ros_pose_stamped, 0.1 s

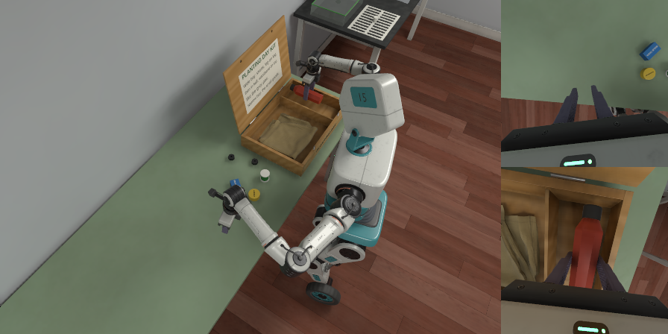R 401 -604 80, 0 0 -100, -21 -98 0, 59. L 466 406 242, 15 1 -99, 1 -100 -1, 34. Base. Camera 132 1017 1621, 21 -54 -81, -93 -36 0
right_pose: {position: {x: 0.4012, y: -0.6038, z: 0.0798}, orientation: {x: -0.994, y: 0.106, z: -0.002, w: 0.001}}
right_gripper: {position: 0.0585}
left_pose: {position: {x: 0.4664, y: 0.4060, z: 0.2416}, orientation: {x: -0.997, y: -0.005, z: -0.074, w: 0.003}}
left_gripper: {position: 0.0343}
base: {forward: 0.0000, left: 0.0000, turn_left: 0.000}

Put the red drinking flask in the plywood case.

right_pose: {position: {x: 0.4009, y: -0.6036, z: 0.0609}, orientation: {x: -0.994, y: 0.106, z: -0.003, w: 0.001}}
right_gripper: {position: 0.0485}
left_pose: {position: {x: 0.4662, y: 0.4061, z: 0.2416}, orientation: {x: -0.997, y: -0.004, z: -0.074, w: 0.003}}
